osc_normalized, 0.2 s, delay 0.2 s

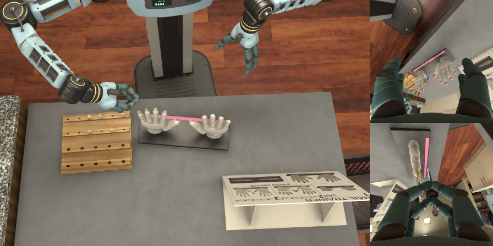R 419 -189 218, -4 72 -69, -98 11 17, 0, tips 19 -5 129, 19 6 130, -19 4 130, -19 -5 130. L 344 174 276, 15 -21 -97, 81 58 0, 112, tips 18 66 131, 19 -66 131, -19 -66 131, -19 66 131. Base. Camera 994 -103 1445, -35 6 -93, 16 99 0

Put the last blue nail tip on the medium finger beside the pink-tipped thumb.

[0.097, 0.272, 0.150, 0.030, -0.008, -0.013, 1.00, 0.000, 0.000, 0.000, 0.000, 0.000, 0.000, 0.000, 0.000, 0.000, 0.000, 0.000, 0.000, 0.000, 0.000, 0.000, 0.000, 0.000, 0.000, -1.00, 0.000, 0.000, 0.000, 0.000, 0.000, 0.000, 0.000, 0.000, 0.000, 0.000, 0.000, 0.000, 0.000, 0.000, 0.000]
